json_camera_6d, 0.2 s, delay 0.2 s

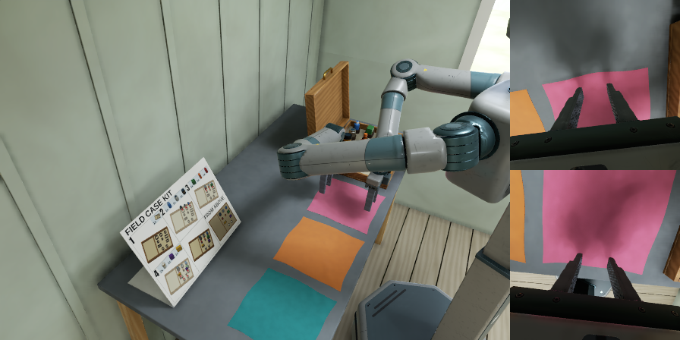R 458 132 1475, 0 79 61, 54 -51 67, 52. L 295 69 1557, 0 80 61, 54 -51 67, 49. Base. Camera 1045, 0 -80 -61
{"right": {"position": [0.458, 0.132, 1.475], "rotation": [-0.845, -0.328, 0.423, 0.535, -0.513, 0.671], "gripper": 0.052}, "left": {"position": [0.295, 0.069, 1.557], "rotation": [-0.844, -0.328, 0.425, 0.537, -0.509, 0.673], "gripper": 0.049}, "base": [0.000, 0.000, 0.000]}

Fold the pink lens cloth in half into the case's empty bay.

{"right": {"position": [0.460, 0.132, 1.474], "rotation": [-0.845, -0.328, 0.423, 0.535, -0.513, 0.671], "gripper": 0.052}, "left": {"position": [0.296, 0.068, 1.558], "rotation": [-0.844, -0.328, 0.425, 0.537, -0.508, 0.674], "gripper": 0.049}, "base": [0.000, 0.000, 0.000]}
